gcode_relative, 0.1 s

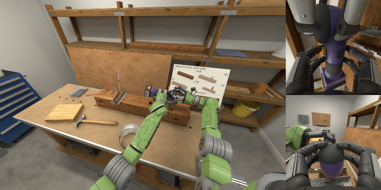R 669 -239 283, 46 89 6, 88 -46 10, 20, tips 19 -21 134, 18 15 126, -18 31 133, -18 -40 138. L 691 -183 256, 90 -32 -29, -26 13 -96, 45, tips 18 36 146, 18 -25 146, -18 -26 146, -18 31 145. Base. Camera 123 -8 705, 78 -4 -62, -5 -100 0

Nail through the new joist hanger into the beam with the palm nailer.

T1 G91 G1 X0.0 Y0.0 Z0.0 A0.0 B0.0 C0.0 S3.6
T1 M100 (thumb) 0.1 -4.3 2.5
T1 M100 (index) 0.0 4.0 3.0
T1 M100 (middle) 0.0 5.0 3.3
T1 M100 (ring) 0.0 -5.5 4.0
T2 G91 G1 X0.0 Y0.0 Z0.0 A0.0 B0.0 C0.0 S30.8
